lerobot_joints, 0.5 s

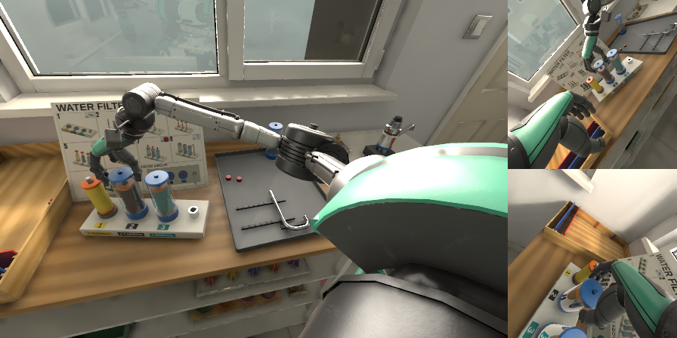R joints 68 39 -57 85 72 -67 -6, 591 -126 173, 0 -1 -100, 72 70 -1, 60, tips 14 9 124, 24 84 125, 6 84 125, -10 41 60, -22 40 54. L joints -51 124 57 105 117 -47 -16, 496 154 261, -1 -1 -100, -58 81 0, 50, tips 15 -14 124, 21 -79 125, 4 -79 125, -12 -80 122, -27 -82 109. Torso joints 297. Base. Head -45 37. Camera 93 -62 543, 52 -57 -64, -71 -70 5
{"right_j1.pos": 68.1, "right_j2.pos": 38.8, "right_j3.pos": -57.3, "right_j4.pos": 85.4, "right_j5.pos": 71.6, "right_j6.pos": -66.8, "right_j7.pos": -6.4, "right_grip.pos": 63, "right_thumb_x.pos": 14.4, "right_thumb_y.pos": 9.1, "right_thumb_z.pos": 124.2, "right_index_x.pos": 24.0, "right_index_y.pos": 84.3, "right_index_z.pos": 125.3, "right_middle_x.pos": 6.2, "right_middle_y.pos": 84.0, "right_middle_z.pos": 125.2, "right_ring_x.pos": -9.6, "right_ring_y.pos": 40.8, "right_ring_z.pos": 60.0, "right_little_x.pos": -21.5, "right_little_y.pos": 39.9, "right_little_z.pos": 53.9, "left_j1.pos": -51.2, "left_j2.pos": 123.8, "left_j3.pos": 57.4, "left_j4.pos": 105.4, "left_j5.pos": 117.5, "left_j6.pos": -46.9, "left_j7.pos": -16.1, "left_grip.pos": 52, "left_thumb_x.pos": 15.0, "left_thumb_y.pos": -14.4, "left_thumb_z.pos": 124.3, "left_index_x.pos": 21.0, "left_index_y.pos": -79.2, "left_index_z.pos": 125.2, "left_middle_x.pos": 4.0, "left_middle_y.pos": -79.3, "left_middle_z.pos": 125.4, "left_ring_x.pos": -12.4, "left_ring_y.pos": -80.3, "left_ring_z.pos": 121.6, "left_little_x.pos": -27.2, "left_little_y.pos": -81.7, "left_little_z.pos": 109.4, "t1.pos": 297.4, "forward.pos": 0.0, "left.pos": 0.0, "turn_left.pos": 0.0, "pan.pos": -45.4, "tilt.pos": 36.8}

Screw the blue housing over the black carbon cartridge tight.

{"right_j1.pos": 77.1, "right_j2.pos": 21.7, "right_j3.pos": -55.0, "right_j4.pos": 47.8, "right_j5.pos": 95.3, "right_j6.pos": -91.2, "right_j7.pos": -76.6, "right_grip.pos": 52, "right_thumb_x.pos": 14.5, "right_thumb_y.pos": 14.8, "right_thumb_z.pos": 124.2, "right_index_x.pos": 24.0, "right_index_y.pos": 79.3, "right_index_z.pos": 125.2, "right_middle_x.pos": 6.2, "right_middle_y.pos": 79.6, "right_middle_z.pos": 125.2, "right_ring_x.pos": -9.5, "right_ring_y.pos": 40.5, "right_ring_z.pos": 65.9, "right_little_x.pos": -20.9, "right_little_y.pos": 38.9, "right_little_z.pos": 59.2, "left_j1.pos": -51.1, "left_j2.pos": 123.8, "left_j3.pos": 57.4, "left_j4.pos": 105.6, "left_j5.pos": 117.4, "left_j6.pos": -46.9, "left_j7.pos": -16.0, "left_grip.pos": 52, "left_thumb_x.pos": 15.2, "left_thumb_y.pos": -14.1, "left_thumb_z.pos": 124.3, "left_index_x.pos": 21.0, "left_index_y.pos": -79.1, "left_index_z.pos": 125.2, "left_middle_x.pos": 4.1, "left_middle_y.pos": -79.8, "left_middle_z.pos": 125.1, "left_ring_x.pos": -12.5, "left_ring_y.pos": -80.3, "left_ring_z.pos": 121.6, "left_little_x.pos": -27.5, "left_little_y.pos": -82.2, "left_little_z.pos": 109.2, "t1.pos": 297.4, "forward.pos": -0.1, "left.pos": -0.1, "turn_left.pos": 0.0, "pan.pos": -45.4, "tilt.pos": 36.8}
